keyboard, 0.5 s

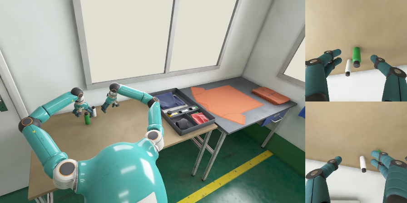R -281 776 1032, -28 93 22, -62 0 -79, 70, tips 0 -44 146, 12 43 147, -12 44 147. L -437 781 932, -4 97 25, -99 0 -17, 71, tips 0 44 146, 12 -44 147, -12 -43 147. Base. Camera 1727, 5 55 83, 100 -8 0

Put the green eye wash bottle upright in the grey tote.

R> a6 w3 e2 j1 x1 L> a3 f1 w6 q2
